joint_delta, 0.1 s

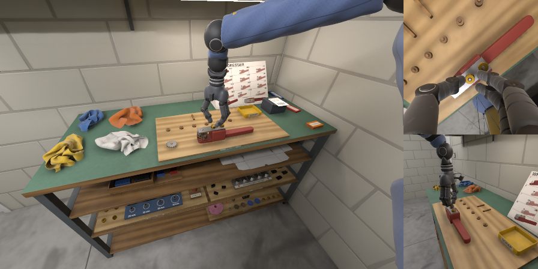R joints 128 28 -123 104 -69 28 -71, 761 -150 119, 1 0 -100, -60 -80 -1, 21, tips 0 -23 177, 15 22 178, -15 21 178. Torso joints 521. Camera 143 -15 511, 79 -9 -60, -12 -99 0

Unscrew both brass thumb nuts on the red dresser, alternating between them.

R499503503496492500717501t500500500i500500500m500500500 T499
